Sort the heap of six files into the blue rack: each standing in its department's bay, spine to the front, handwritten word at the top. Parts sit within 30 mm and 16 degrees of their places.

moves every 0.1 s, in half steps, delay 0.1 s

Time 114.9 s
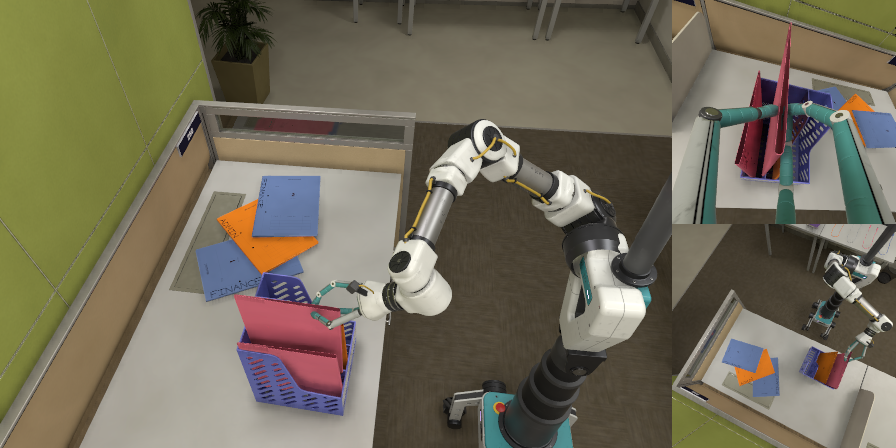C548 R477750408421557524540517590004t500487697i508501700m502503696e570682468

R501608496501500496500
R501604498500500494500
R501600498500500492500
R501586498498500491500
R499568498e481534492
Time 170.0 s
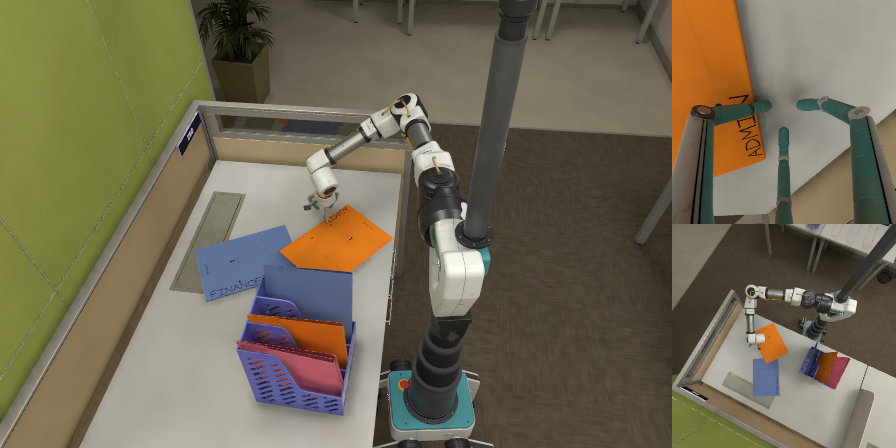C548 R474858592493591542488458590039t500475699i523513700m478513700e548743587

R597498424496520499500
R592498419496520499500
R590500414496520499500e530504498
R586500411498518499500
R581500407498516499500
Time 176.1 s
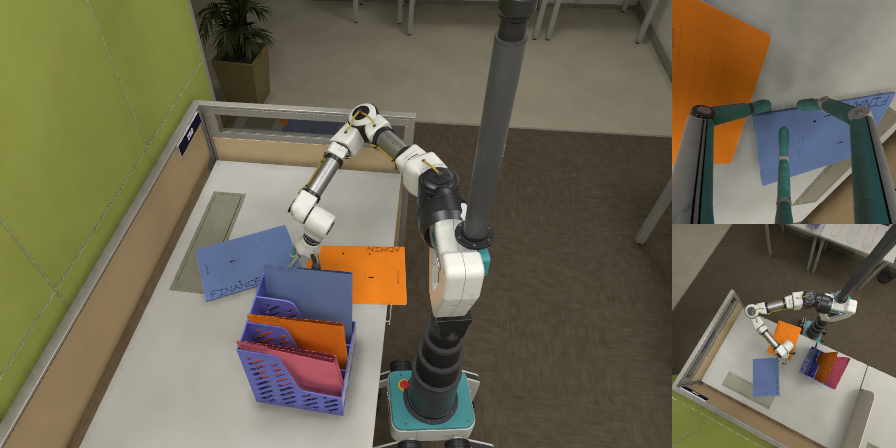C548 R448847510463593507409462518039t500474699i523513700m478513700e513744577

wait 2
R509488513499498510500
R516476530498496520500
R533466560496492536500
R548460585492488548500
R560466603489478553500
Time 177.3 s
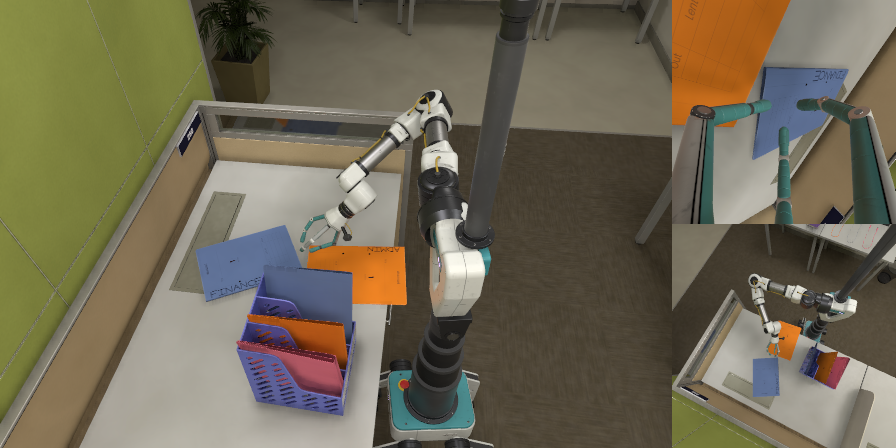C548 R459840534430570488429430505039t500474699i523513700m478513700e570740587

R532508563503464520500
R533512564503460520500
R538522571506452521500
R540528570509448519500
R539526559508452517500e457490504
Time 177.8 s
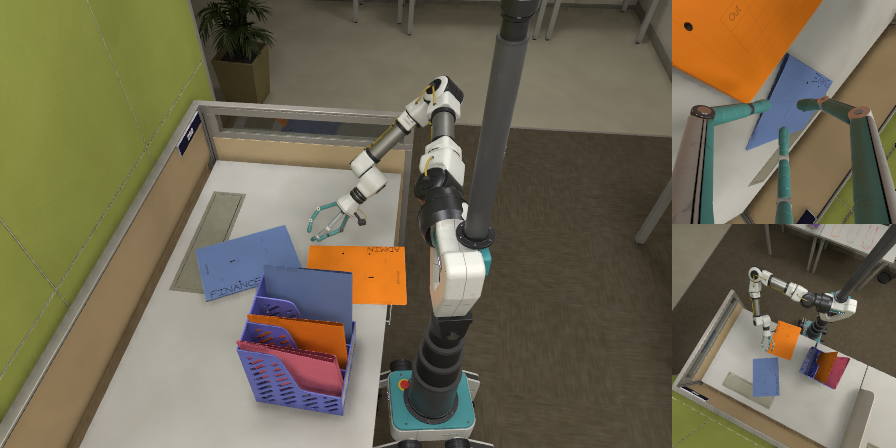C548 R465841545426561472440421488039t500474699i523513700m478513700e572727586

R531518542507464512500e463500504
R520510523
hold
hold
hold
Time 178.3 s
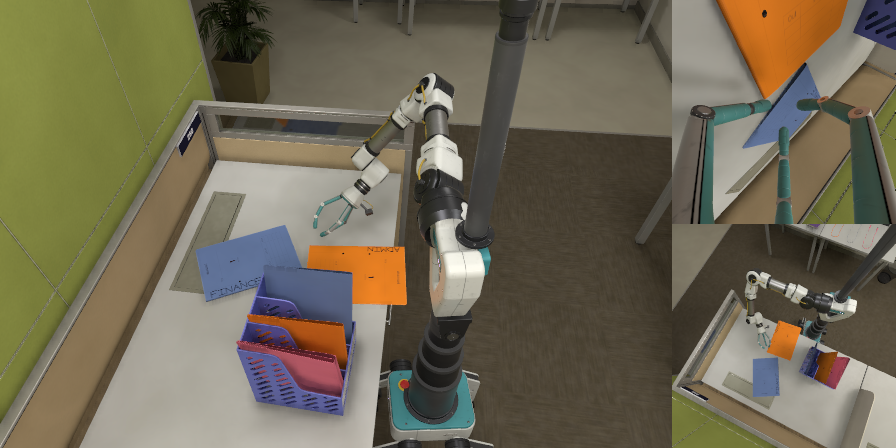C548 R471845554430556455453417470039t500474699i523513700m478513700e566725586

hold
hold
B496502500
B487507499
B476513498
B467518497
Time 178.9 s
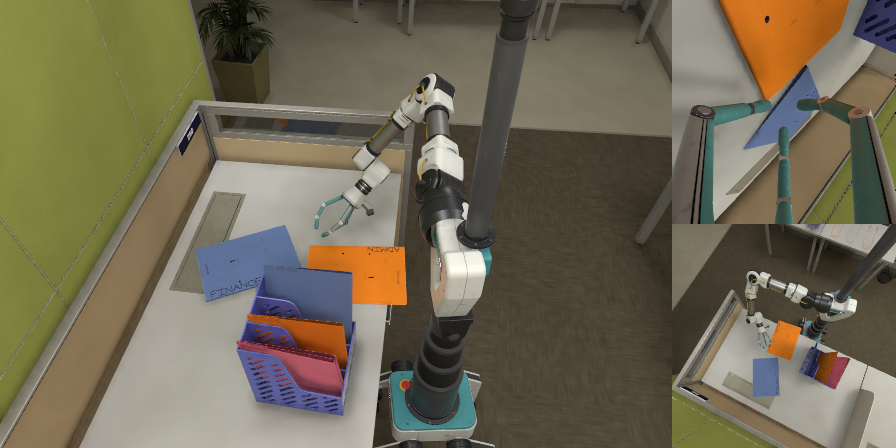C548 R473846554430556455453417470039t500474699i523513700m478513700e569725585

B458522496
B451526495
R503496497500500500500 B446528495
B443530495
B442530494
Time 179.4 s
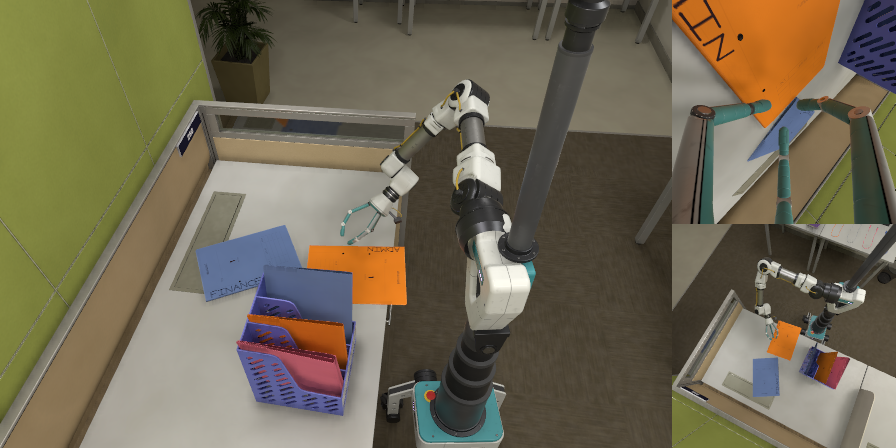C548 R499845542429556456453417471039t500474699i523513700m478513700e594725573

B443530494
R500498500 B445529495
B448527495
B454524495
B463520496
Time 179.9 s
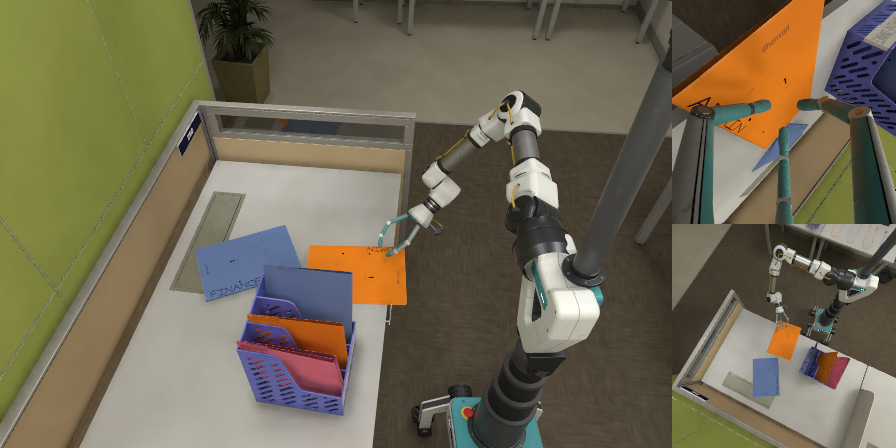C548 R531845528429556458452417472039t500474699i523513700m478513700e627725556

B472515497
B481509498
B491504499
hold
hold
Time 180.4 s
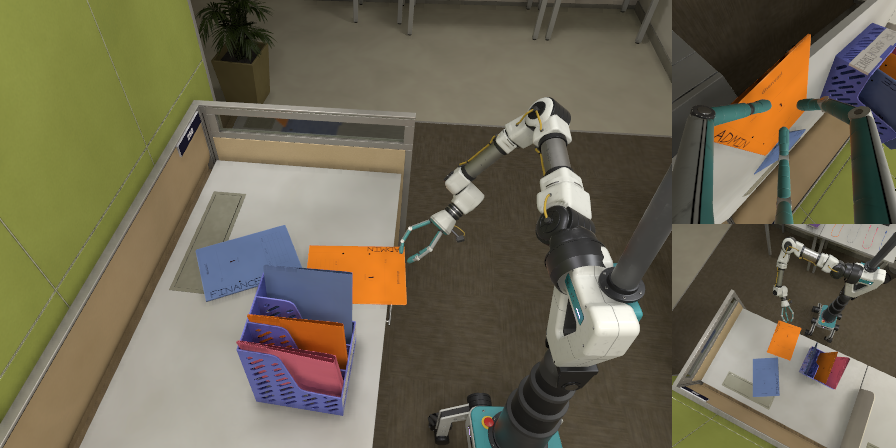C548 R546845521428555458452417472039t500474699i523513700m478513700e642725549

hold
hold
hold
hold
hold
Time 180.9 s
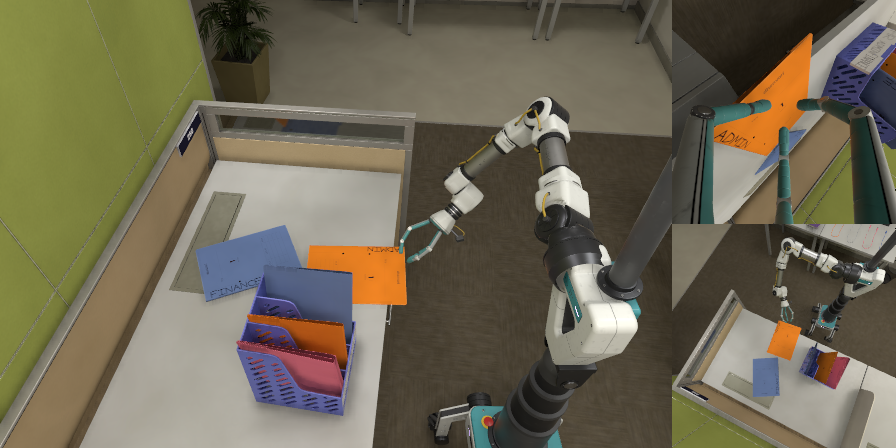C548 R546845522428556458452417472039t500474699i523513700m478513700e642725549

hold
R515516500
R525536501
R522562496
R505574489
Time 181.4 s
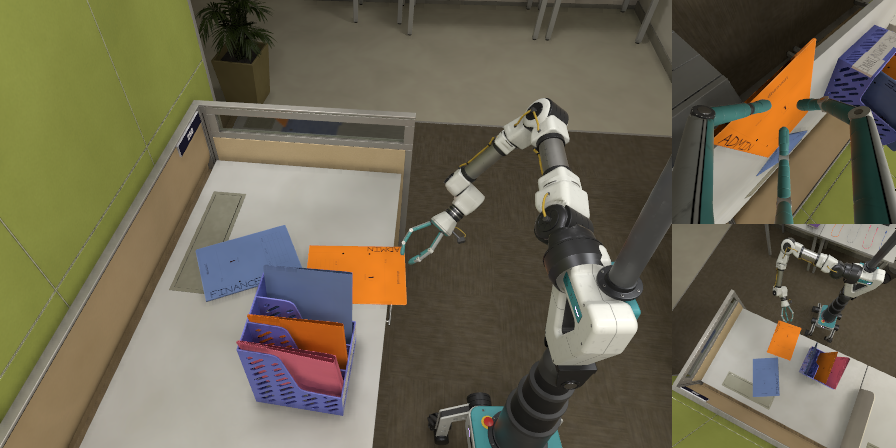C548 R548848522428556458452417472039t500474699i523513700m478513700e642726549

R486568483
R473554480
R466532475
R462518474
R460506474
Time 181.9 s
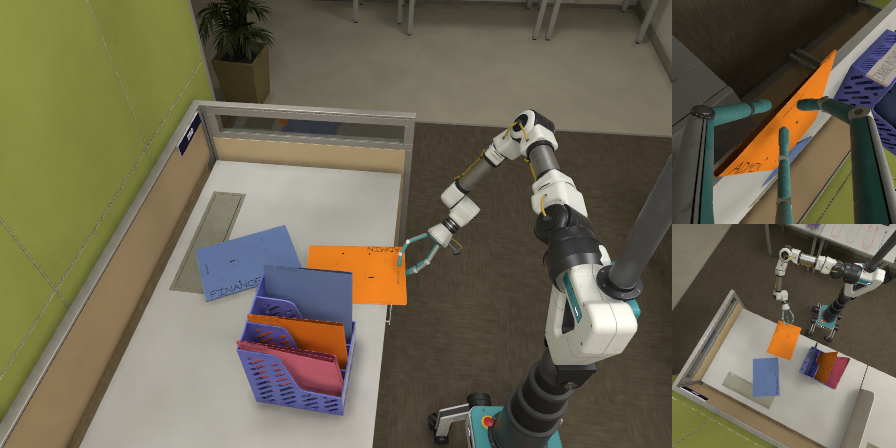C548 R544860519428555458452417472039t500474699i523513700m478513700e635737551

R461502476
R473500480
hold
R495498494
Rt500503500i497499500m503499500
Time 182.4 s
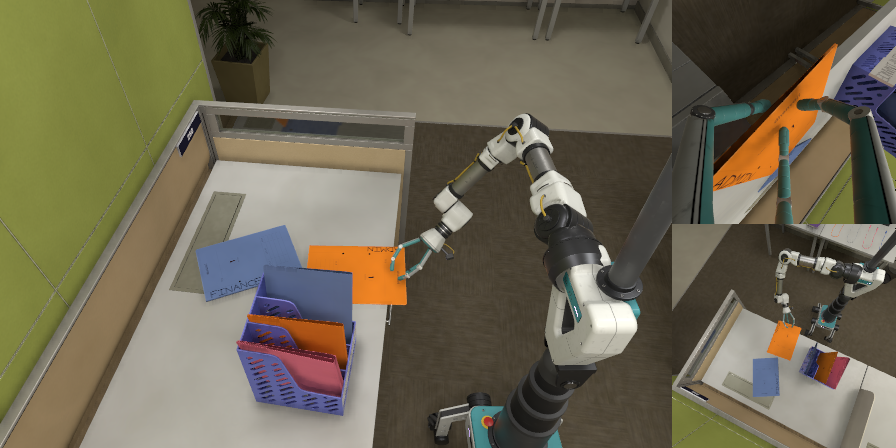C548 R538861515428556458452417472039t500474699i523513700m478513700e632740551

Rt500505500i496498500m505498500
Ri496498500m505497500
Rt500505500i496497500m504497500
Rt500505500i496497500m504497500
Rt500505500i496497500m504497500
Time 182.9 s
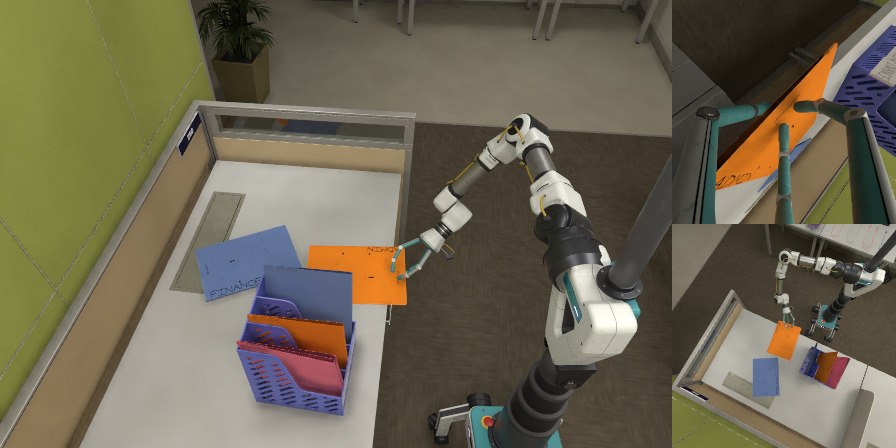C548 R538861515428556458452417472027t500480699i518510699m483510700e632740551

Rt500499500i496498500m505498500
Rt500498500i496498500m505497500
Ri496498500m505497500
Ri496498500m504497500
Ri496498500m505496500
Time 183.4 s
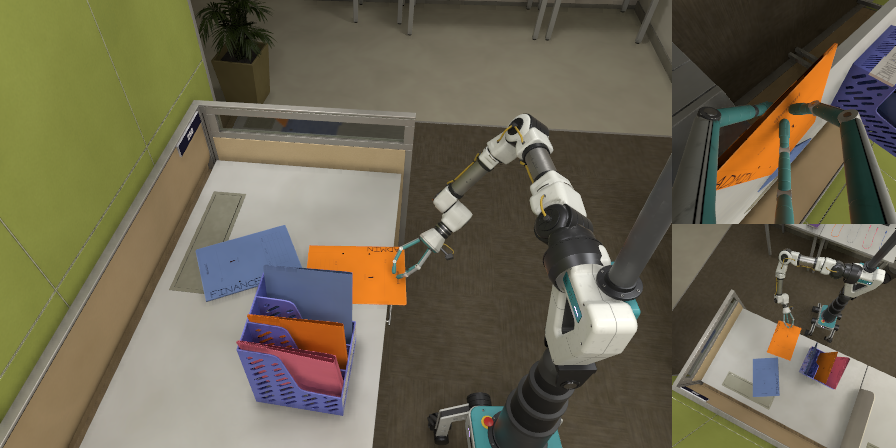C548 R538861515428556458452417472018t500480700i512507699m490507700e632740551

Ri496498500m505496499
Ri496498500m505496499
Ri496497500m506495499
Ri496497500
Ri495496500
R502500499501502498500t500507498i492494496m507493496
R502498499t500518494i479487489m520486489
R502484499499502504500t500528489i468480480m532479480
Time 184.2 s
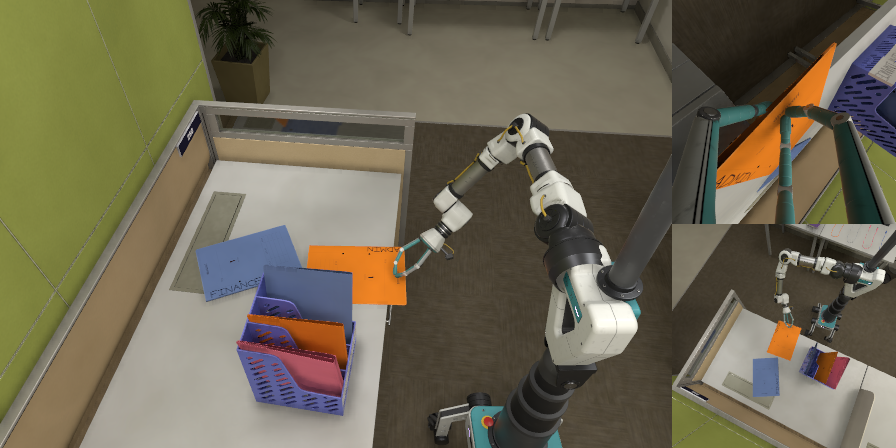C548 R538861515428555458452417472010t500480700i506505701m495505700e632740551

R502466499495502511500t500529488i466479479m534478479
R502446499491500516500
R501426498490500520500t500526490i467480480
R495398494489500522500
R492370491488500521500
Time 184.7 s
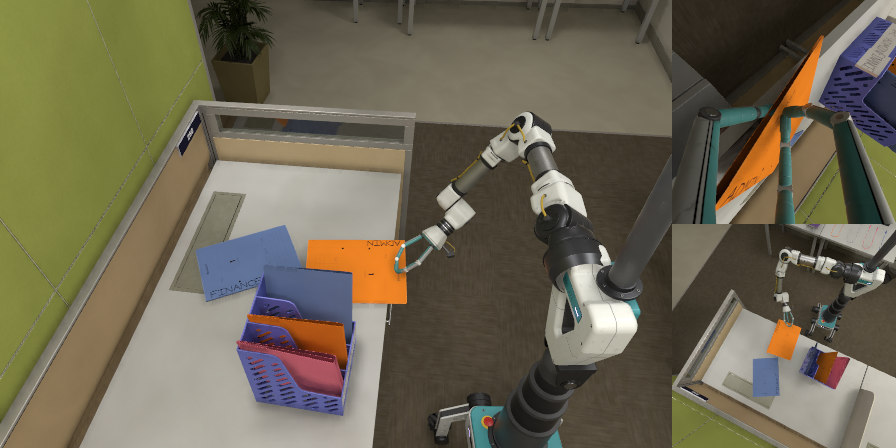C548 R538855515424549457457413476003t500485697i505502699m498503698e634738551

R488348490488500521500
R487340488488500521500e560436486
R485338487488500521500
R481344488486502521500
R465356492482510513500
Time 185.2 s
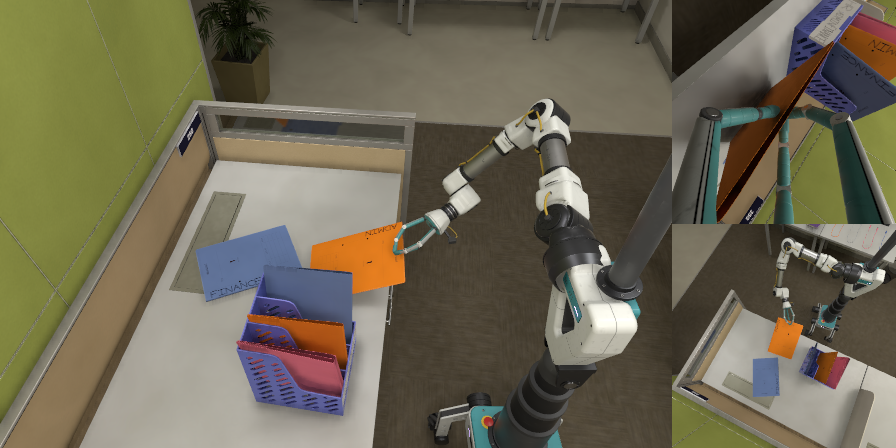C548 R535825514418533454471406484000t500488696i503502699m496501699e645726549

R445368494476520505500t500521492
R420374497468532497500t500520493
R398378499462542489500
R388380497457546483500
R385378496454548480500
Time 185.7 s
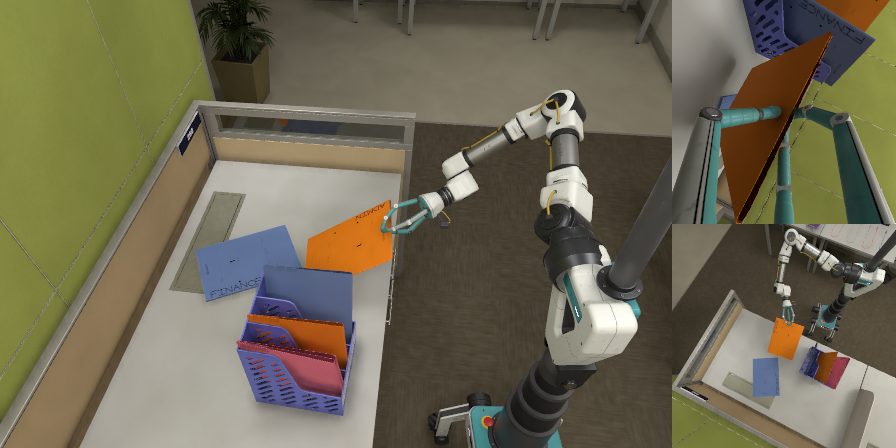C548 R524800514411524460473404501000t500489695i503503699m496502699e651718546

R388380490452546480500
R394382486452542480500
R397380480452540480500
R397374476450540477500
R398366470450540477500
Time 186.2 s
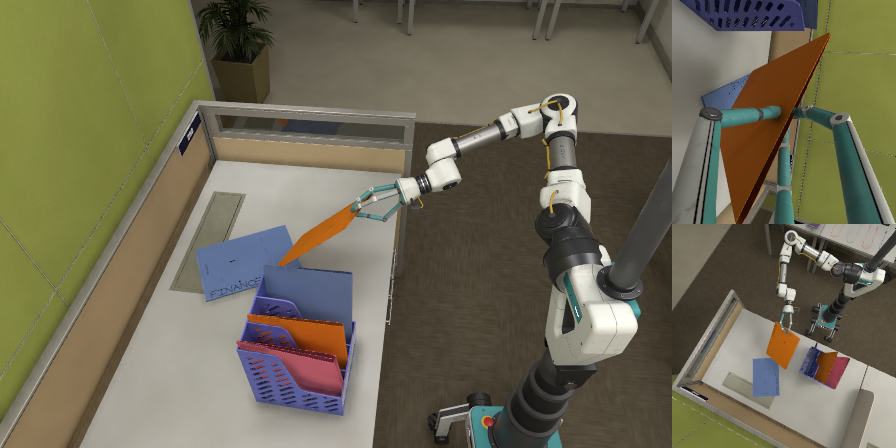C548 R499775514406529483466417544000t500489695i503503699m496502699e648723548

R399360466449542475500
R404356459450542473500
R412350453450542471500
R421346448453544470500e288526471
R432344441455544468500
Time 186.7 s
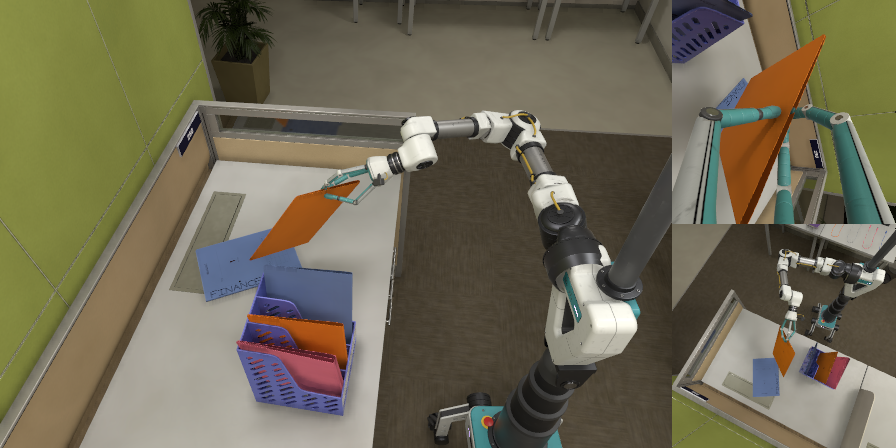C548 R480752510409540495470441575000t500489695i503503699m496502699e621738551

R447340432458546467500
R459336426460550465500
R480336419464554467500
R496338415468558468500
R518342409473560471500e393338373
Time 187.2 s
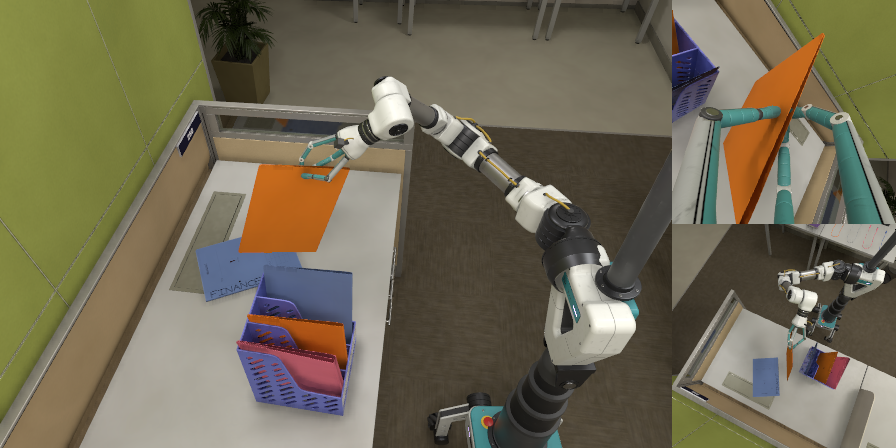C548 R468723499420560505486474596000t500489695i503503699m497502699e578730535

R537348409476564474500e438318376
R552360415483562480500e482316389
R561376426487560486500e509330398
R556402443492550491500e522366419
R545428459493540494500e523400436
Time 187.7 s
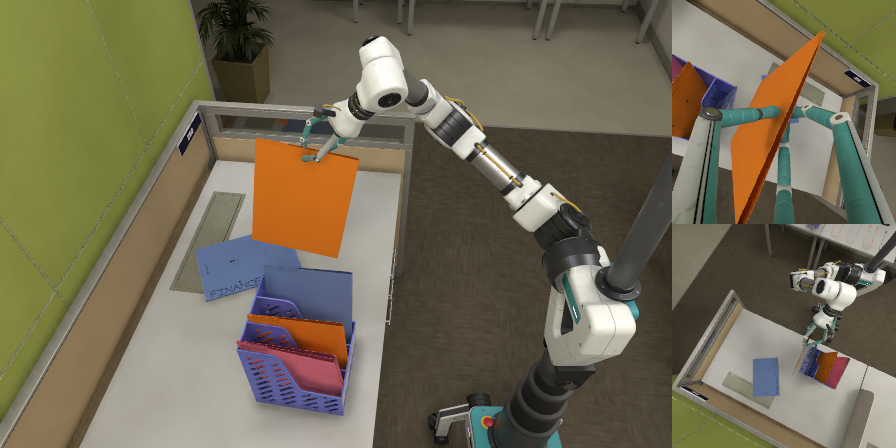C548 R474693481440577523526492596000t500489696i503502699m497502699e564696511

R531454474497526497500e518440459
Re510470480
hold
R505494497
hold
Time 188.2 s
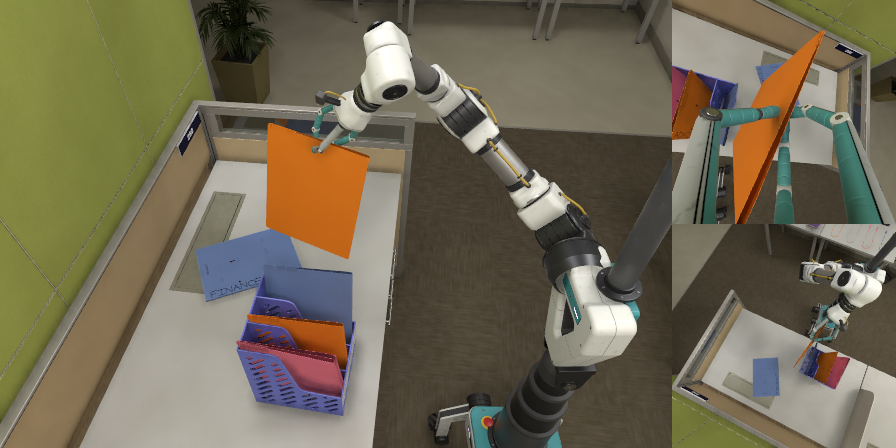C548 R480684476448579531543493590000t500488696i504502699m497502699e567683502

hold
hold
hold
hold
R504496495
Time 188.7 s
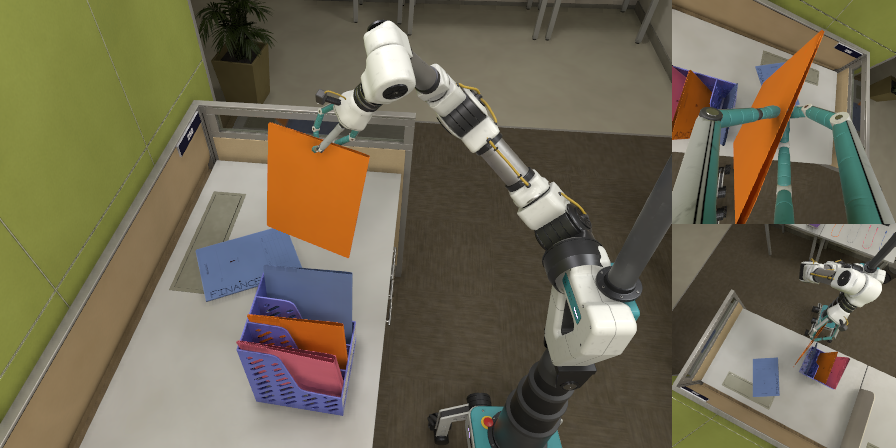C548 R480684477448579531543493590000t500488696i504502699m497502699e567683502

hold
hold
R504496495
hold
hold
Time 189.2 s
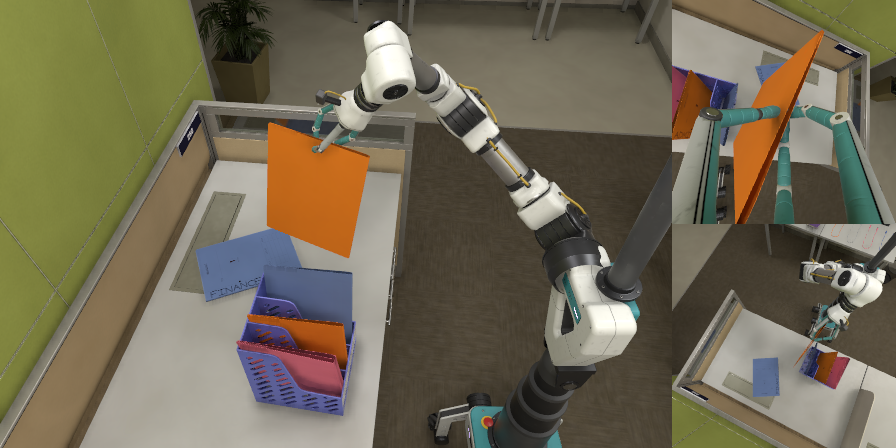C548 R480684476448579531543493590000t500488696i504502699m497502699e567682502

R503496497500490494500e507496504
R502496494501478488500e512490501
R498496479505470483500e510482488
R494496457505466483500e503476474
R486498419504472487500e499466452
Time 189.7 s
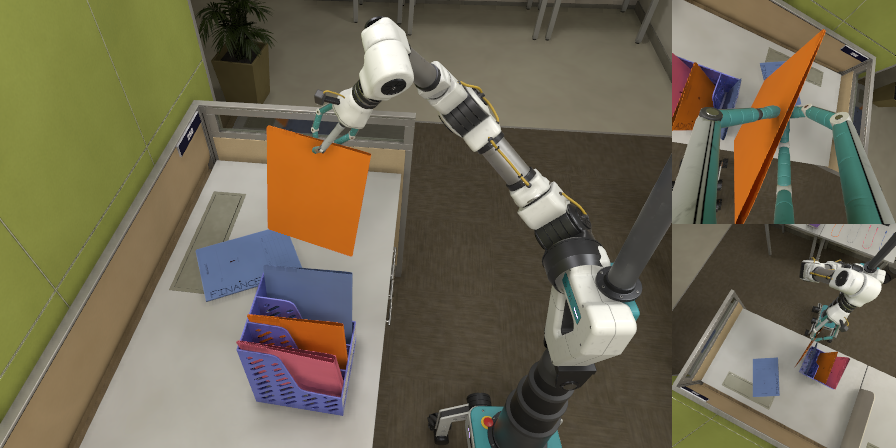C548 R480684476449582527535490593000t500488696i504502699m497502699e568681501

R482498389e495458430
R478498367501492496500t500521492e486462413
R477498356
R476500353
R475504357
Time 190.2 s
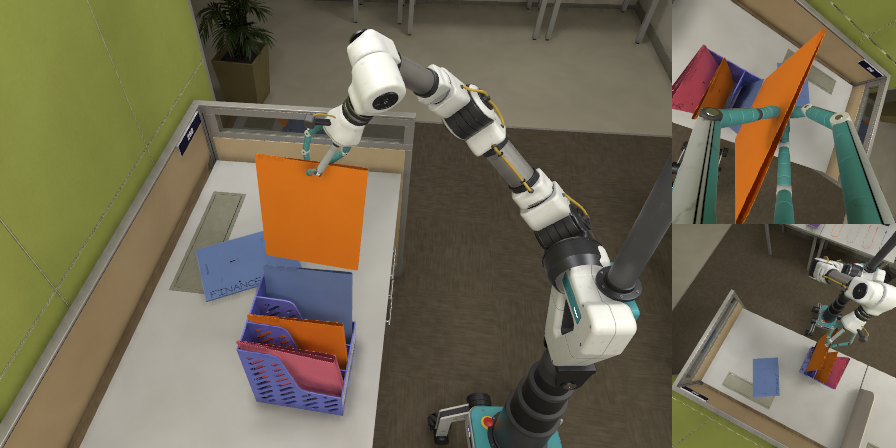C548 R477684455452584523523487597000t500488696i504502699m497502699e567673486

R478516375
R484536397
R490568433
R494598463499498502500
R496620484499498504500
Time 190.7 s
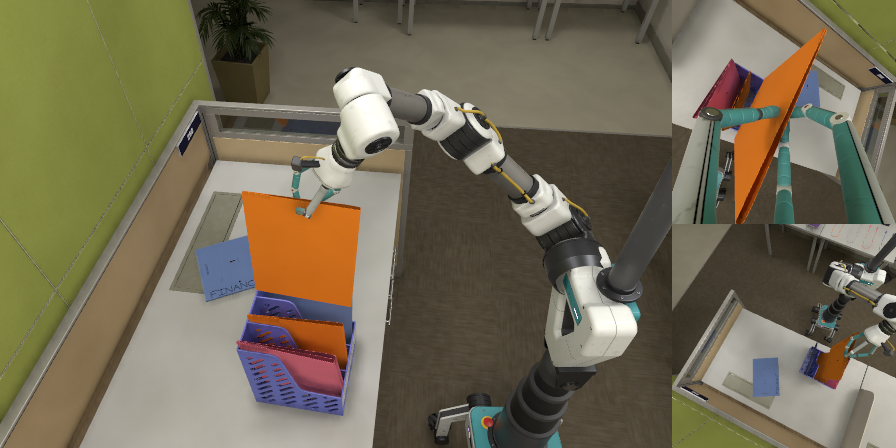C548 R472689432452584523523486596000t500488696i504502699m497502699e561673470

R495634494
R490638497499500502500
R486638498501500502500
R480638498501500502500
R475638501501500504500
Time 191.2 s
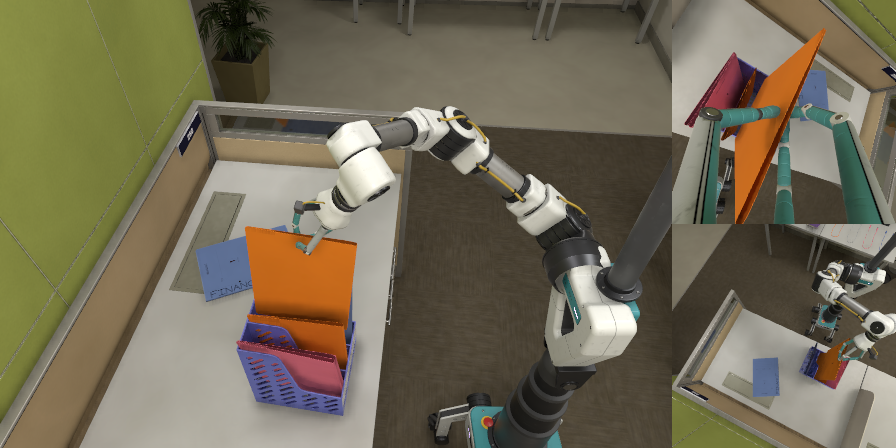C548 R469715430450583523522487597000t500488696i504502699m497502699e555683481

R475634501
R477630502
R484622497499500502500e481550522
R492614498
R499608496
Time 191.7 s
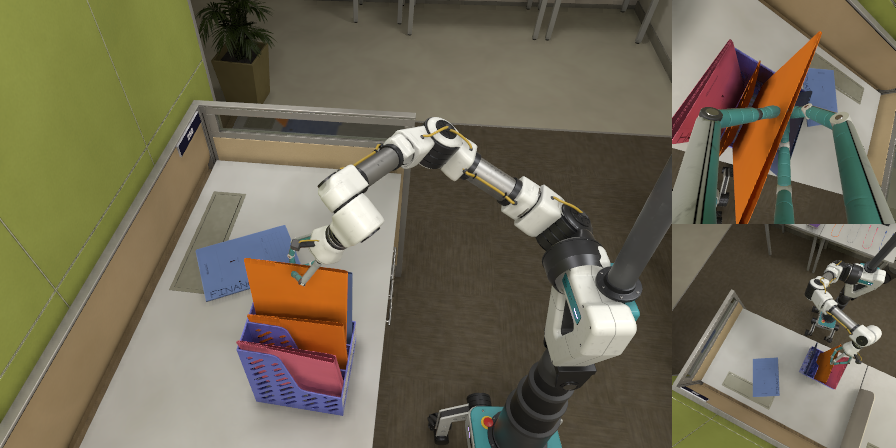C548 R464739431448582524523487596000t500488696i504502699m497502699e550695487

R501608496e478560519
R501606496499500496500
R501606498498500493500
R501598498498500493500
R501588498498500493500
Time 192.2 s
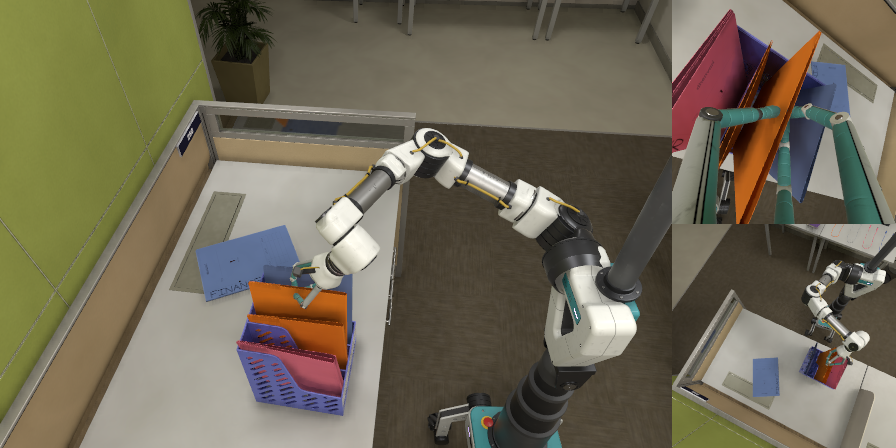C548 R463764431449583523523487596000t500488696i504502699m497502699e546705490

R501574498500500494500
R497558495500498494500
R497540489502498494500
R497522482503500497500
R499510483505500497500
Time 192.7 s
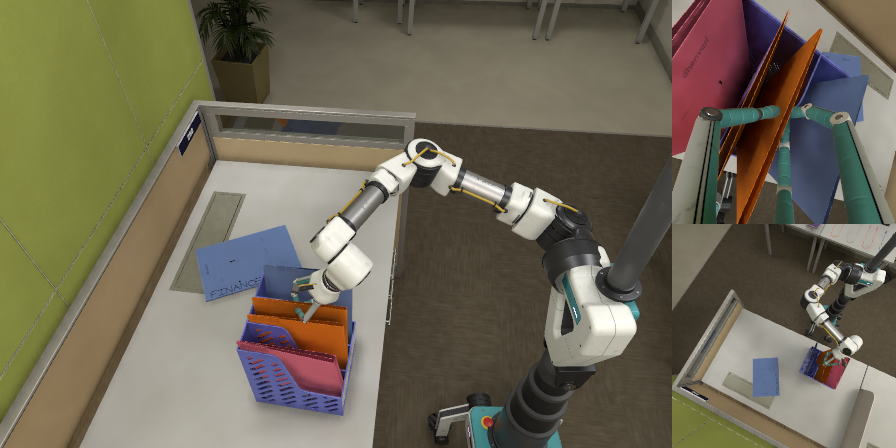C548 R463779430453585523522486597000t500488696i504502699m497502699e544712489

hold
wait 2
R503504497500500500500
hold
R502498499
hold
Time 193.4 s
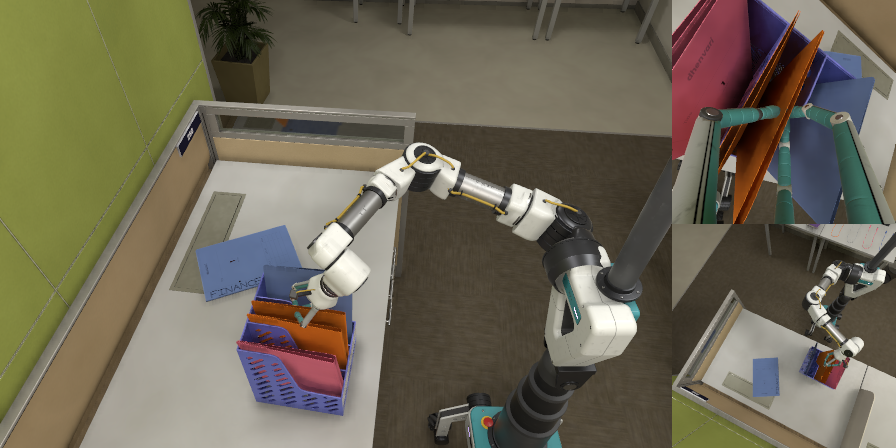C548 R462780429454585524522485596000t500489696i504502699m497502699e542712487

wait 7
Rt500517494i472484484m527484483
Rt500506499i490495493m509494493
Rt500493503i509506500m490505500
Rt500490504i515509501m484509501
Rt500489503
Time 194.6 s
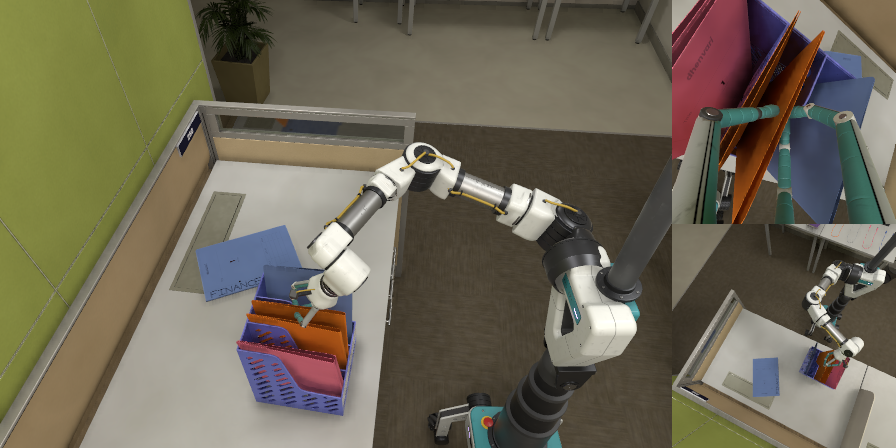C548 R462780429454585524522485596008t500485697i507505698m494504698e543712487

Rt500491502
R501496496
Rt500495501m499500500
Rt500496501
hold
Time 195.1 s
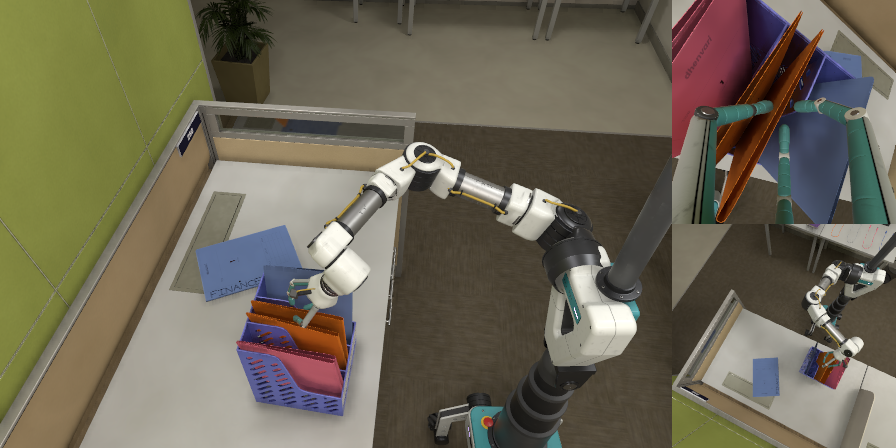C548 R462780429454585524522485596032t500477700i519511700m481511699e543712487

R501500496
R501502496
R503504497t500498500
hold
R508494494
R515476490
R525460486
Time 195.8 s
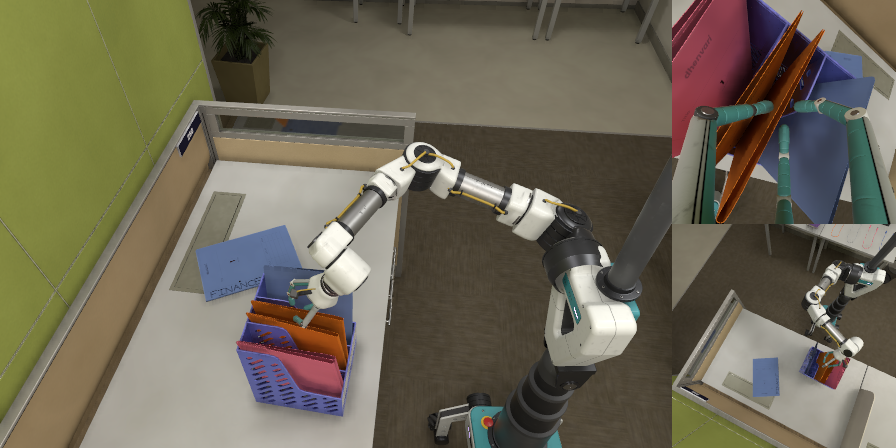C548 R462780429454585524522485596032t500477700i519511700m481511699e543712487

R532448484t500499500
R541446487t500502500
R551444490t500503500
R559448492
R560452493
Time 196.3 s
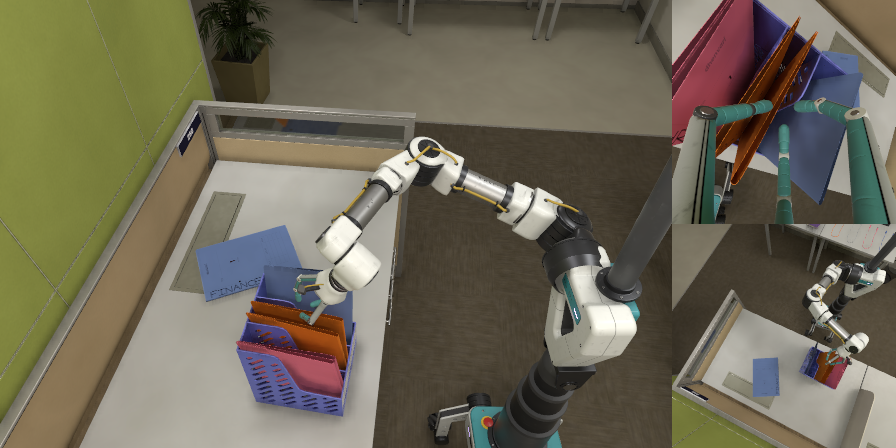C548 R468772427454585524522485596032t500476700i519511700m481511699e544708487

R550462494
hold
R515488498
hold
hold
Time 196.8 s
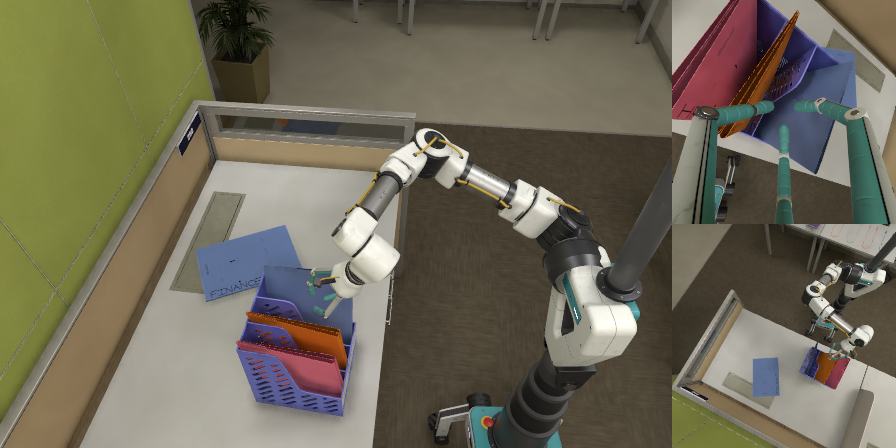C548 R477765426453585524522485596031t500478700i519511700m481511699e547704489

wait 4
R502498499
hold
hold
R512490516501492498500t500497500i503501500m497502500
R525480536501484496500t500496500i504502500m496502500
R541468572500470494500
R553460603498460491500
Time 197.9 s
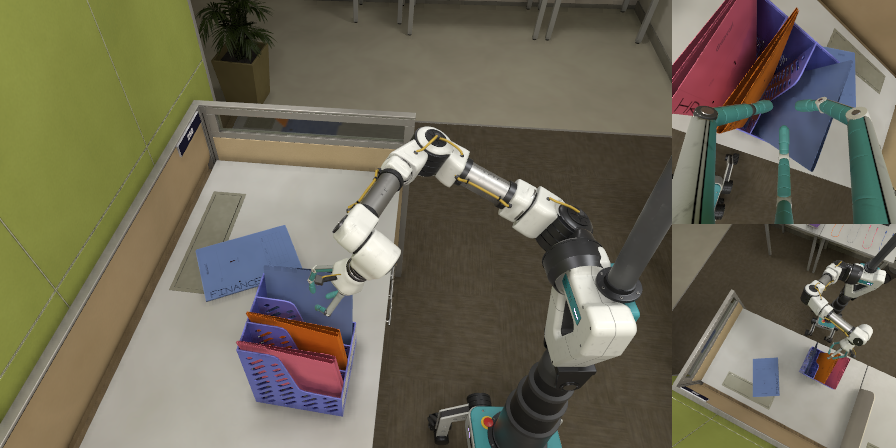C548 R478764428454586523518484597037t500475700i521512700m479512699e548704493

R557458633501452490500
R558464652501446490500
R550482665505446491500e628552654
R538500669506446493500e633562639
R522526667510450495500e623570615
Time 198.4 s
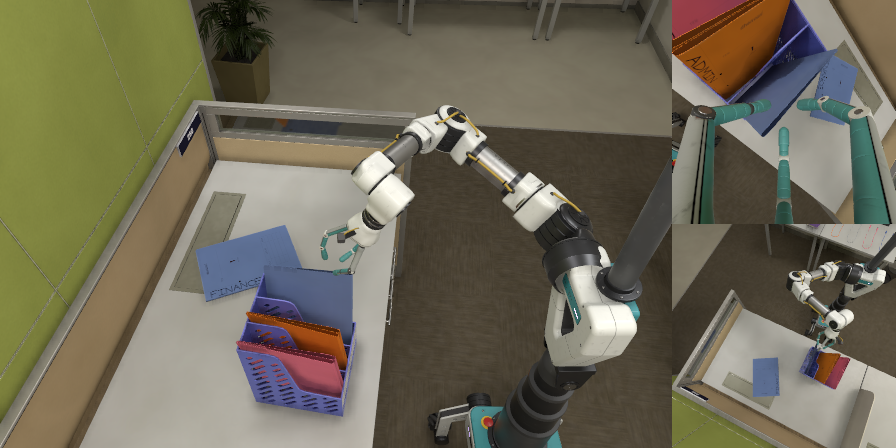C548 R488758453454588508486483598040t500474700i523513700m477513699e567709522

R509548663513452498500e614570594
R495572655515458498500
R482586647517462499500
R473602636520466497500
R467612628520468497500
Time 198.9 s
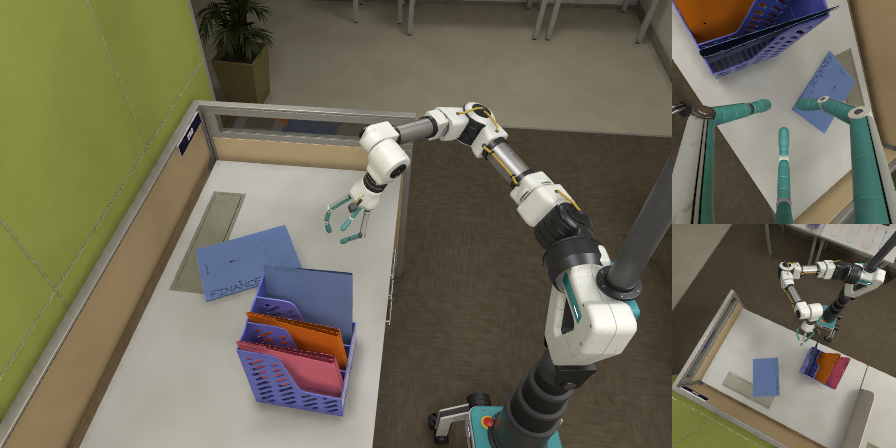C548 R490766482454589501458478588040t500474700i523513700m477513699e588722540

R461620618520470495500
R457626612520472495500
R455630606523474494500
R452636601523476494500e484530497
R452638594523476494500
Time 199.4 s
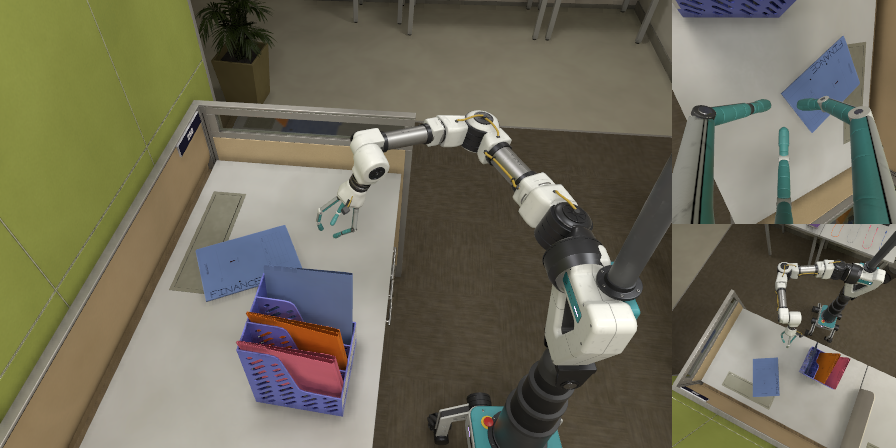C548 R481792510457590503438469572040t500474700i523513700m477513699e593731543

R452638592523476492500
R453640590523478492500
R452640586524478490500
R453638582522478490500
R457628575522480490500
